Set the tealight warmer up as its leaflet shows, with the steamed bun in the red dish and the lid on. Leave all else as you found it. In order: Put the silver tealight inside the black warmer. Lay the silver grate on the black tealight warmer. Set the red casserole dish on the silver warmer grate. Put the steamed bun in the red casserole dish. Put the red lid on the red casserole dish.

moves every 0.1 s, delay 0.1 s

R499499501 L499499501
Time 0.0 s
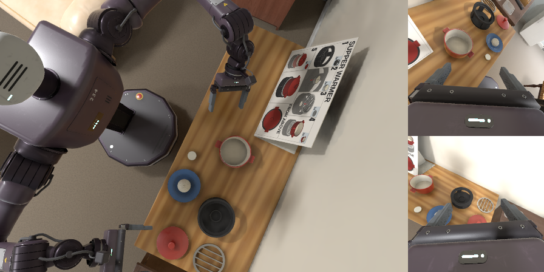C584 R460694185583554486502471404110e339692184 L518724296486568428408464483110e478687402

hold
Re505506498
Re508512498
Re509511498 L499500500
Re508510498
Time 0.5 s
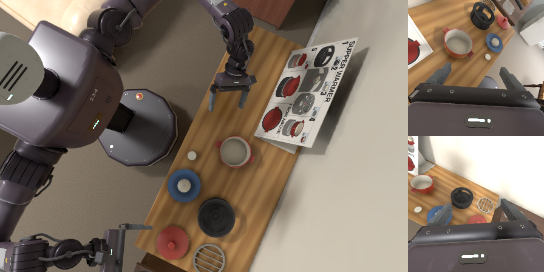C584 R460693186583554486502471404110e341695184 L518724297486568428408464483110e478687402

R499500500e510511498
Re512512498
R499500503500500500460e510508498
R502502511501499502460e506494494
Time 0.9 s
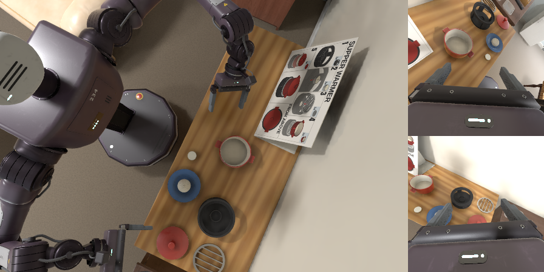C584 R460694185583554486502471404110e345700183 L518724296486568428408464483110e478687402

R505504521502498504460
R509507532502497506500 L499499501
R510509537503496507460
R507507527503497505461e508463490
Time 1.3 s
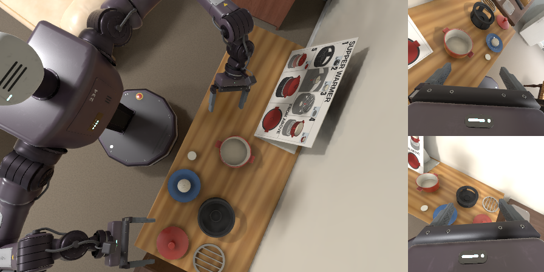C584 R462696194580559489506474404093e348691179 L518724296486568428408464483110e478687402

R503504515502499503500e511487493
R501501509501499502500e512498494
R501502508501499501500e512504495
R501502509501499501500e513505495
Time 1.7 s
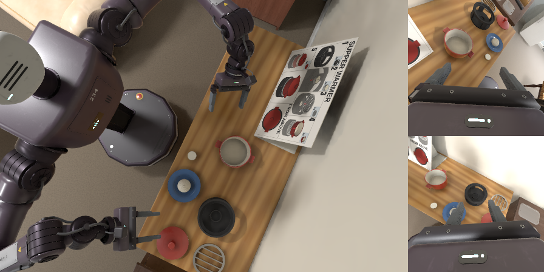C584 R465698202576564493510477403054e352681175 L519724297486568428408464483110e478687402

R501502509501499502500e516504495
R501502510501499502500e517506495
R501502510501499502500e518508495
R501502510501499502500e522508496
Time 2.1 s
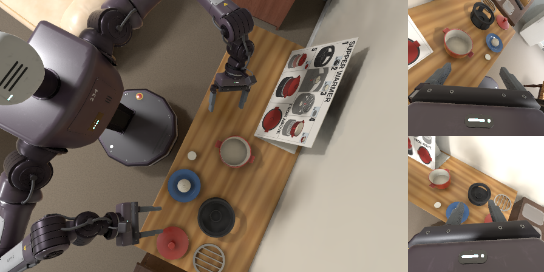C584 R466699206575566495512479403054e358683173 L518724296486568428408464483110e478687402

R502502510501499502500e521507496
R504505517501498504500e525498494
R506507524502497505500e530487495
R507506527503497506500e530482495
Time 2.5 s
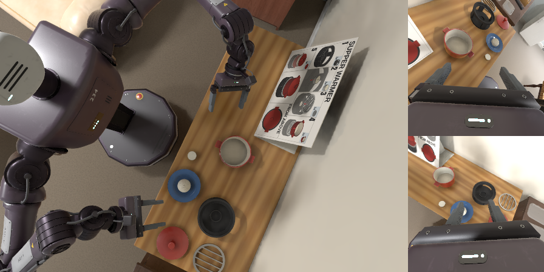C584 R468701212572569498515481403054e368684171 L518724296486568428408464483110e478687402

R508509531503497507500e536479497
R510512539503496508500e546479499
R512513545504496508500e552480504 Le502502498
R512514546504496508500e551479509
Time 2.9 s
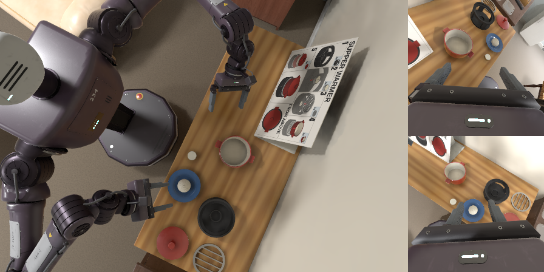C584 R472705226564576504522487403054e384675170 L518724296486568428408464483110e478687402

R512515545504496508500e546475513
R511514543504496508500e540473515
R508512536503497507500e531475514
R505508525502498505500e521482511
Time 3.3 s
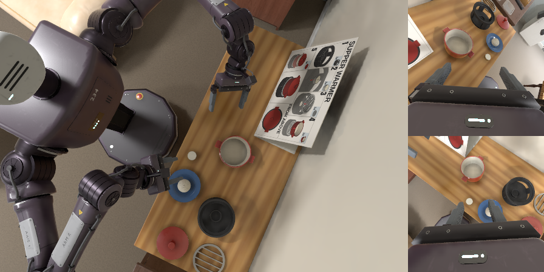C584 R478712246553584512528496404054e405664175 L519725297486568428408463483110e478687402

R502504514502498503500e510491506
R500501505e502497501
hold
hold
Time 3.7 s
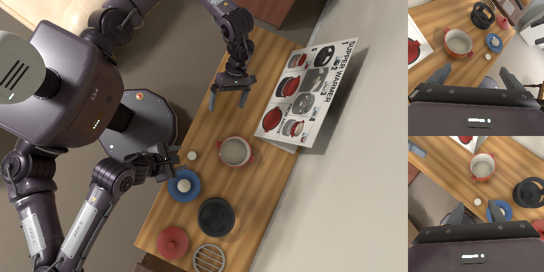C584 R480715254549586516530500405054e411658179 L519724297486568428408463483110e478687402

hold
hold
R498499500
R497499499
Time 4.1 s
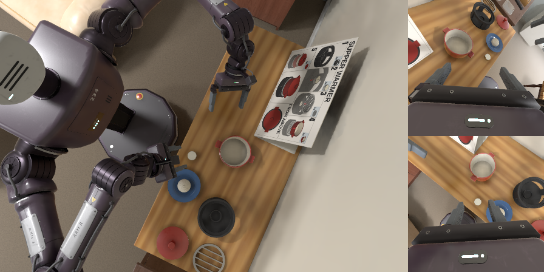C584 R480715254549586516531500405054e411658179 L519724297486568428408464483110e478687402

hold
R498499500
hold
hold
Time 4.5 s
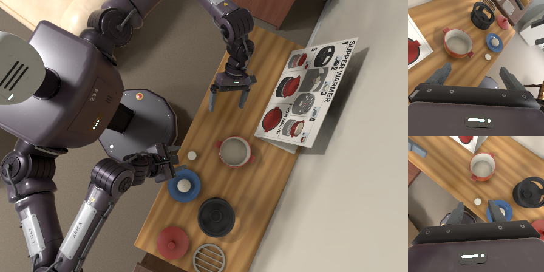C584 R480715254549586516531500405054e411658179 L519724297486568428408464483110e478687402

hold
R498495499e500497500 L498495500e502497498
R498488499e500489500 L498488500e502490498
R498481500e500482500 L498480500e502483498
R498475500e500479500 L498475500e502481498
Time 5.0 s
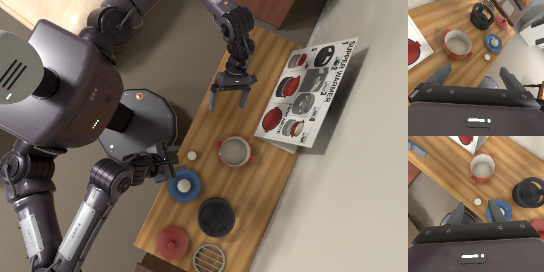C584 R480712253549586516531500405054e411656179 L519722297486568428408463483110e478684402

R498474500e500479500 L498474500e503482497
R499476499e500479500 L499476499e503482497
R499480499e501481500 L499480499e502482498
R499480499e501481500 L498479500e502482498
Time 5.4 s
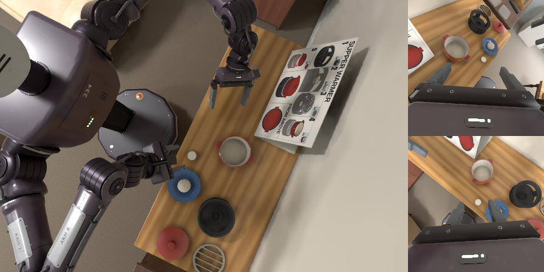C584 R480701254549586516531500405054e410646179 L519711297486568428408464483110e478675402

R499479500e500480500 L498479500e501481498
R498479500e500480500 L498480500e502482498
R498482500e501483500 L498483500e501483498
R498488500e501487499 L498489500e501485499
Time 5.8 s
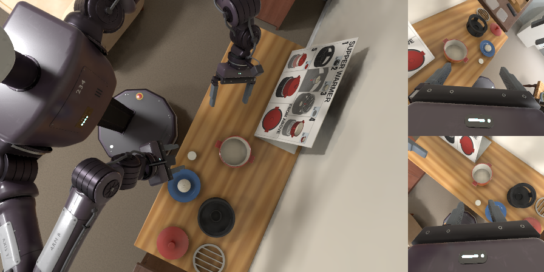C584 R480692254549586516531500405054e411637179 L519702297486568428408464483110e478666402

hold
R499500499
hold
hold
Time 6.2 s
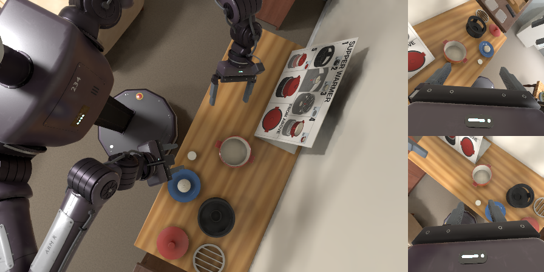C584 R480690254549586516531500405054e411633179 L518700297486568428408463483110e478662402

hold
R498509500500501499500e500500500
R498521500500503498500e501505499
R498535500501504497500e503515499
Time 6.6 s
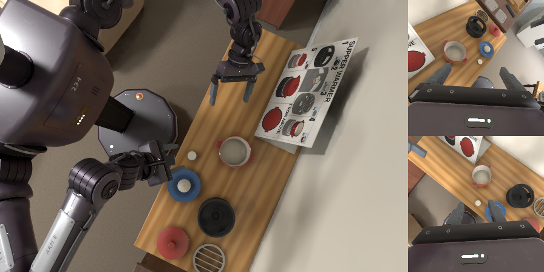C584 R480692254549586515530500405054e411633179 L518700297486568428408464483110e478662402

R498545501501505497500e507525499
R498550501501506497500e506530499
R498552501501506497500
R498553500500506496500
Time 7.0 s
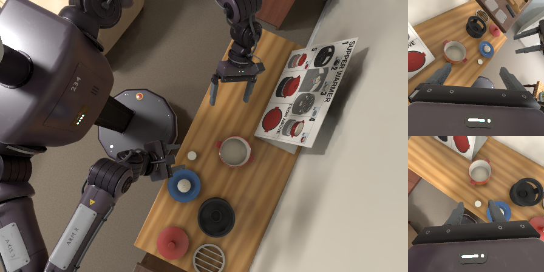C584 R480710254553584512523500403054e413643178 L519700297486568428408464483110e478661402

R498552501500505496500
R498552501501505496500
R498552500501506496500e495530502
R498551499501506497500e498524504
